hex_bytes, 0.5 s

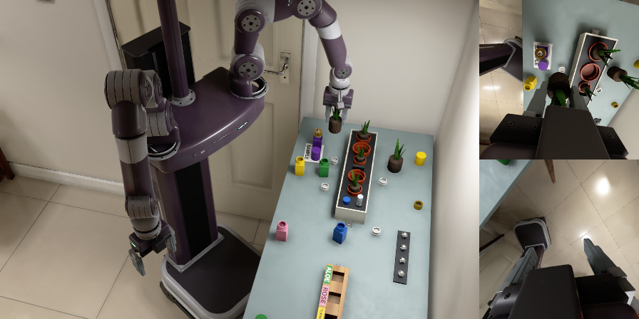R -278 1156 790, 0 100 0, -72 0 -70, 94. L 282 1203 1384, 0 100 1, 96 0 -28, 44. Base. Camera 2210, -3 71 71, 100 5 0

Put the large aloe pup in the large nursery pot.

804802802800800800000333BB47438008008008D1800800800
